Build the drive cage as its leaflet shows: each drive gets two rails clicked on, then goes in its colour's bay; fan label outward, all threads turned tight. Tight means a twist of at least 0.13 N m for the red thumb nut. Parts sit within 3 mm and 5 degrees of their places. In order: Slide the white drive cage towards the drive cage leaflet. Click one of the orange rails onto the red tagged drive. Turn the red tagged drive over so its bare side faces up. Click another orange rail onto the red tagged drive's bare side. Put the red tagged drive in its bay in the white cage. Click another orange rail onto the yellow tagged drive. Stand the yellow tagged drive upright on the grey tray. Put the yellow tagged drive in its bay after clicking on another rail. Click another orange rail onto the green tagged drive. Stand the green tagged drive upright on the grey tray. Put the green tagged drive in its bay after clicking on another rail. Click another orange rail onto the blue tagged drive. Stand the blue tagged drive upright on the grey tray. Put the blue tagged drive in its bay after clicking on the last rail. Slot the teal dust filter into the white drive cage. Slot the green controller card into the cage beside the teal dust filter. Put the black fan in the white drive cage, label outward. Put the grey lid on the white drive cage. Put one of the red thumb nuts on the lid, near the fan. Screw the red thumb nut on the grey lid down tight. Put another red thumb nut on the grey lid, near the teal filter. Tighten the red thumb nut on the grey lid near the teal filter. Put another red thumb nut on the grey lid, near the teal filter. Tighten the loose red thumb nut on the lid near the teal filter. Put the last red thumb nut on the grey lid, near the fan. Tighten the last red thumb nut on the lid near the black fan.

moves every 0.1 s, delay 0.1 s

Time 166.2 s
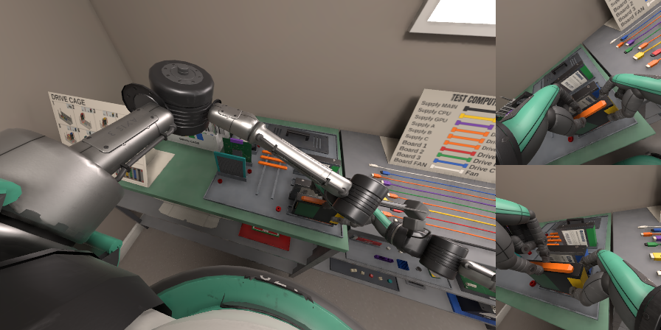C549 R570619307427564522531502595020t515527624i524562626m507563624r490543556l478542551e625543207 L556603307502600500474501404000t515464624i516442626m507455563r490458556l478458551e474532319 E517549

Lt501491498i501510497
L499500500500501500500t500497499i500503499
Lt500501500i500499500
Lt500501500
L500498500t500502500i500498500
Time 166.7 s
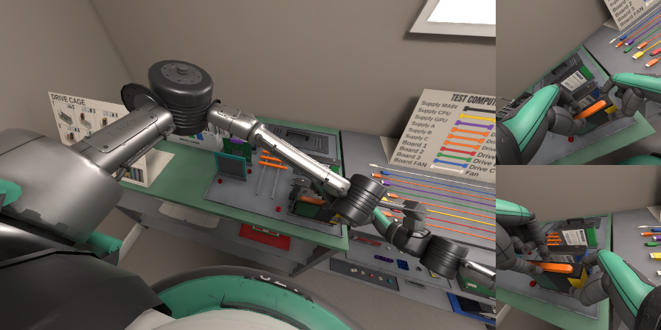C549 R570619307427564522531502595020t515527624i524562626m507563624r490543556l478542551e625543207 L556603307502600500473501404003t515466624i516441626m507455563r490458556l478458551e473532320 E517549

Rt504527491 L500493499500499500500t500502500i499498500
L499489498t501497499i501504499m499501511r500502510l501503509
L499492498500500500500t501492498i501509497m499501510r500502509l501503508
L499497499500501500500t501488497i502513496m500500505r500501504l501501504
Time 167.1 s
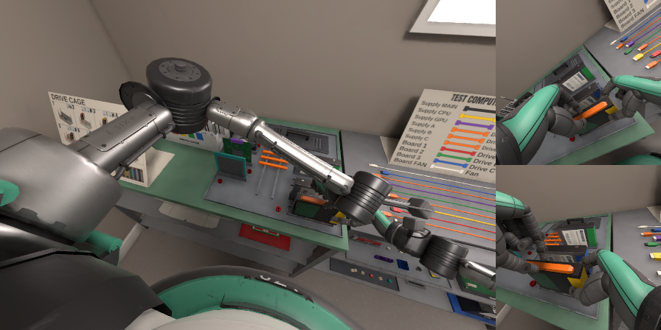C549 R570619307427564522531502595020t515527624i524562626m507563624r490543556l478542551e625543207 L556600306502600500474501404002t515466624i516442626m506457568r490459561l479460555e473531320 E517549

L500499500t500497501i500503501m500500503r500500503l500500503
L500500500500499500500l500500502
L500500500t500499501i500502501
Lt500496500
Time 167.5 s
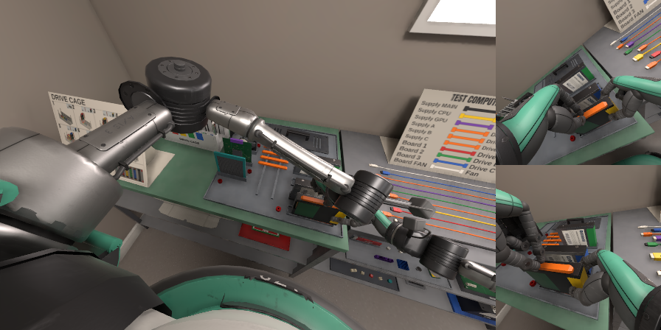C549 R570619307427564522531502595020t515527624i524562626m507563624r490543556l478542551e625543207 L556600306502600500474501404000t515461625i516446626m506457574r490460566l479461559e473530320 E517549

L500503500t500495499i501507498
L500506500t501491497i502510497m500500498r500500497l500500498e503500499
L500508500t500495498i501506498m500500497l501500497
L500508500i501505498m500500497r500500497
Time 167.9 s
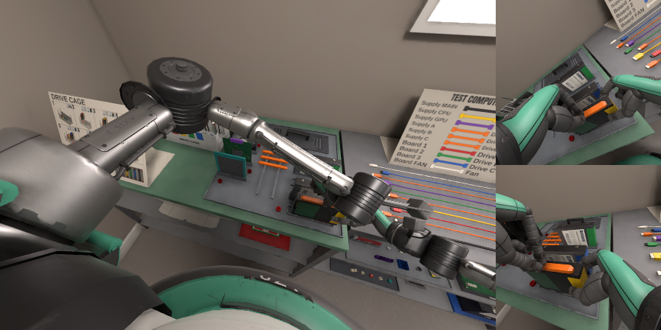C549 R570619307427564522531502595020t515527624i524562626m507563624r490543556l478542551e625543208 L556601306503600500474501403000t515460625i517450625m506457573r490460565l479461559e474530320 E517549

L499511499m500500497r500499497l501499498
L499514498i501502499l500499498
L499516498t501491497i501504499
L499518498t501486496i501508498m500499498r500500498l500499498
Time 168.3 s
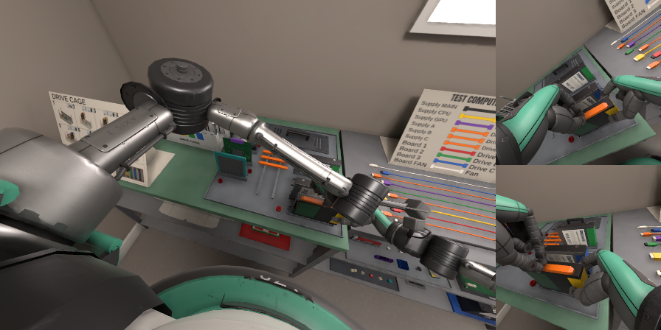C549 R571619307427565523531502595020t515527624i524562626m507563624r490543556l478542551e625543208 L557601307504600501474502403000t515462625i517452624m506457570r490459561l479460556e474531320 E517549

Lt501484495i501509497m500500497r500500497l500500498
L500516497t501484495r500500498
L499507497t501490496i500501499m500501500r500500501l501500500
L499496497t501500498i499491501m500500505r500500503l501501503
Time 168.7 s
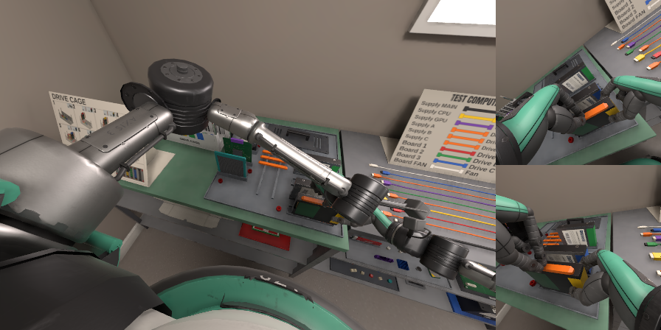C549 R571619307427565523531501595020t515527624i524562626m507563624r490543556l478542551e625543208 L557601307504600501474502403000t514462625i517453624m506457567r490459559l479460554e474531320 E517549

L499486499t501508499i498482502m500500506r500501504l500501506
L499478500i498487500m500499506r500500502l500501505e498486501
L499483500t500508501i499491500m500500502r500500502
Lm500500502r500500502
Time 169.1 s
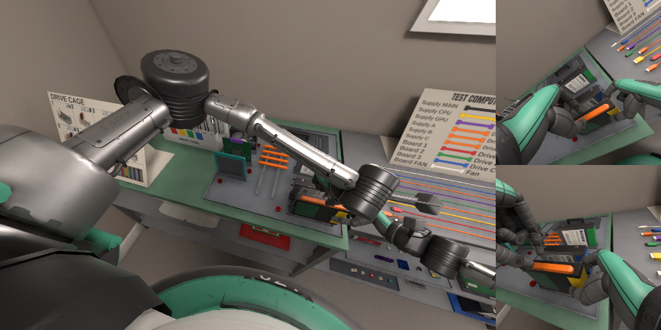C549 R570618307427564522531502595020t515527624i524563626m507563624r490543556l478542551e625543207 L556595306502600500474501404006t515468624i515438625m506456573r490460563l479461559e473528320 E517549

hold
Lr500500502
hold
hold
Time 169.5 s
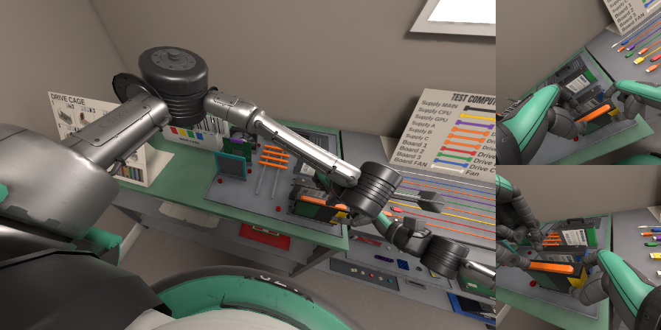C549 R570619307427564522531502595020t515527624i524563626m507563624r490543556l478542551e625543207 L556595306502600500474501404009t515471624i516437625m506456575r490460565l479461560e473527320 E517549

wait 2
L489496503
R499498500 L475493507
R496490500500500498500 L457488512
R492481501500499496500 L443486515500501500500e440486509
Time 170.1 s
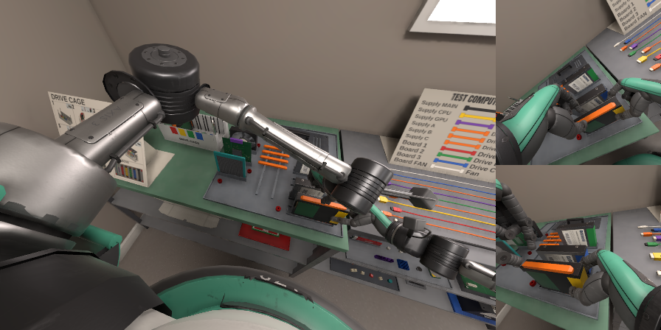C549 R570618307427564522531502595020t515527624i524563626m507563624r490543556l478542551e624543208 L551593308502600500474501404009t515471624i516436625m506456575r490460566l479461560e467526322 E517549

R487473502500499493500 L436492515500504500500e431488503
R483470503498499490500e501491500 L437504511500508501500e428494496
R477472503496499488500e501499504 L450522503500513502500e440504492
R474475504496499487500e501505513 L466534496500517502500e456511490
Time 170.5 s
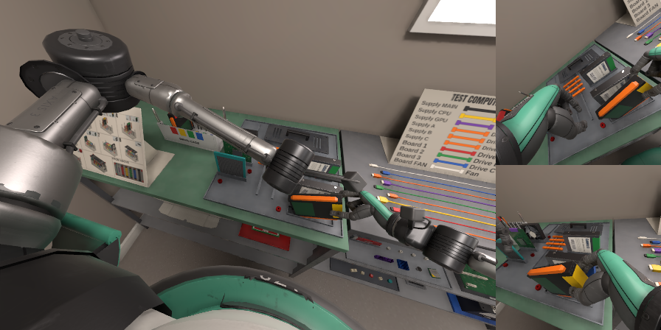C549 R566609309434572522530500595020t515527624i524563626m507563624r490543556l478542551e626538208 L525591314503600500468501405009t515471624i516436625m506456575r490460566l479461560e439522323 E517549

R472478508496500485500e500512524 L480533493500515502500e475512494
R471482508495500484500e498518535 L490526494500511502500e488510495
R471486508495499483500e495521543 L496515496500506501500e495506498
R473488507495499482500e490522549
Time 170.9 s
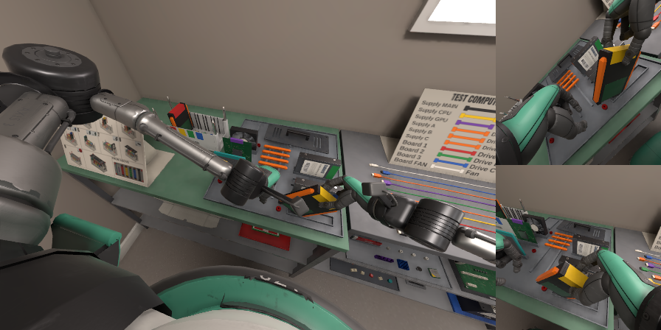C549 R555601311449584516530500595020t515527624i524562626m507562623r490543556l478542551e626542218 L515603313500600500450500414009t515471624i516436625m506456575r490460566l479461560e426527321 E517549

R480485505495500482500e488515548
R488480503495500482500e488506544
R494477501495500482500e488500541
R498474501495500483500e486495539
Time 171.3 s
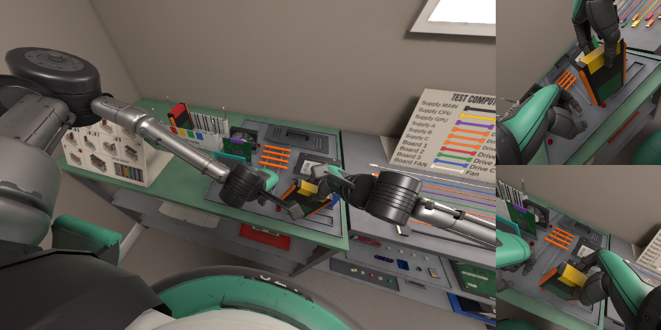C549 R546596313473596508530500595020t515527624i524562626m507562623r490543556l478542551e621549238 L514606312500600500447500415009t515471624i516436625m506456575r490460566l479461560e426527320 E517549

R499465502496500485500e488485536
R499455502497500488500e490477532
R500449502498500493500e494476523
R502446504499499498500e497476514
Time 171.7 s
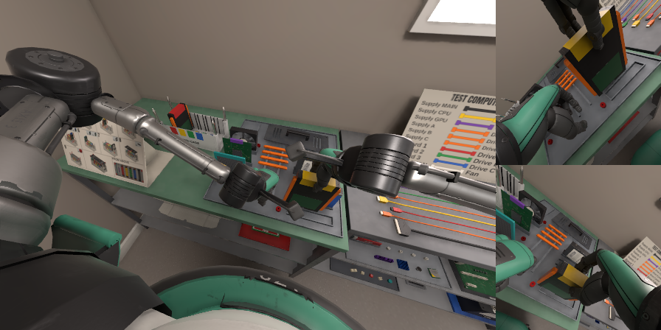C549 R545584313496600501530500595020t515527624i524562626m507562624r490543556l478542551e616544253 L514606312500600500447500415009t515471624i516436625m506456575r490460566l479461560e426527320 E517549

R508448511500494499500e501477504
R515454520500488499500e504481496
R522467531500482498500
R527480539501477498500
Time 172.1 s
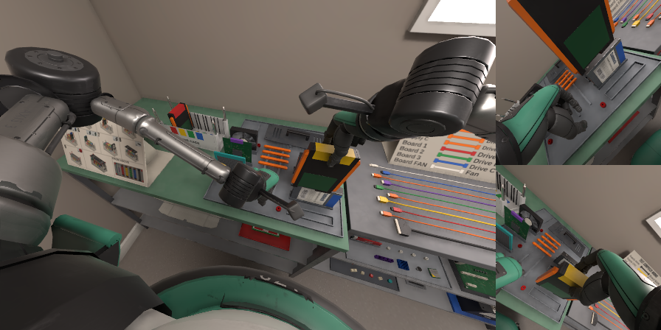C549 R548560318501600500520500598020t515527624i524562626m507563624r490543556l478542551e617535256 L515605312500600500447500415009t515471624i516436625m506456575r490460566l479461560e426527321 E517549

R530488543502475498500
R531493544502475497500
R531494544502474497500
R530494543501474498500
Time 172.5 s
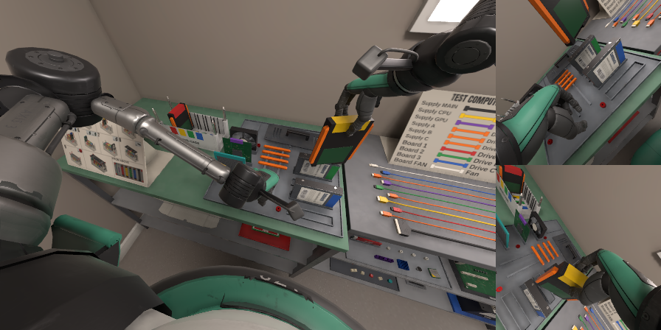C549 R559554333505600502489499599020t515527624i524562626m507563624r490543556l478542551e618534252 L514606312500600500447500415009t515471624i516436625m506456575r490460566l479461560e425527320 E517549

R530493543502474498500
R530493543502474497500
R531493544502475497500
R530492542502476497500
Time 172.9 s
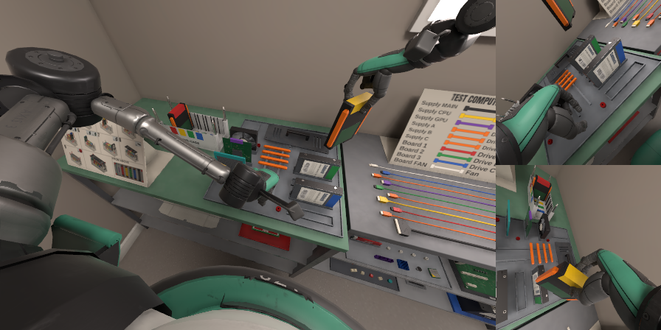C549 R575552354508600506447499585020t515527624i524562626m507563624r490543556l478542551e614534259 L514606312500600500447500415009t515471624i516436625m506456575r490460566l479461560e426527320 E517549

R524493534502480498500
R516495523501485498500
R508496511501492498500
Rm498489496
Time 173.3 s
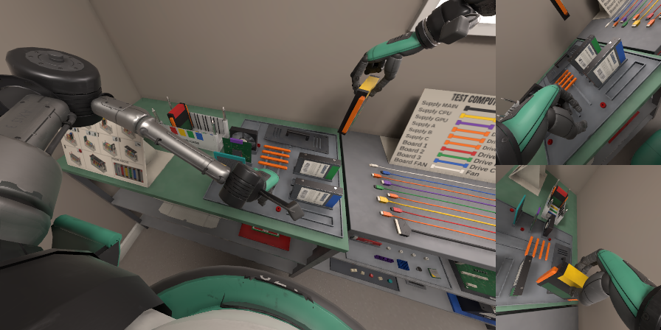C549 R585551368508599509426500567020t515527624i524562626m507563624r490543556l478542551e603530272 L514606312500600500447500415009t515471624i516436625m506456575r490460566l479461560e425527320 E517549

hold
hold
hold
hold
